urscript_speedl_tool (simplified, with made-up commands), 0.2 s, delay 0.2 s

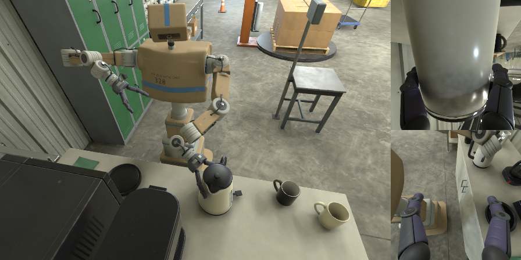R -300 593 808, 72 63 -28, -33 -3 -94, 126, tips 0 -74 146, 0 74 147. L 72 733 429, 70 38 -61, 65 0 76, 126, tips 0 81 143, 0 -80 144. Camera 1780, -2 70 71, 100 2 0

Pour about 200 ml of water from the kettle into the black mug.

right: speedl(in_tool([0.000, 0.000, 0.000, 0.00, 0.00, 0.00]), a=5)
right: rq_move(0)
right: set_thumb([0.000, 0.000, 0.000])
right: set_index([0.000, 0.000, 0.000])
left: speedl(in_tool([0.000, 0.000, 0.000, 0.00, 0.00, 0.00]), a=5)
left: rq_move(4)
left: set_thumb([0.000, -0.009, 0.000])
left: set_index([0.000, -0.016, 0.000])
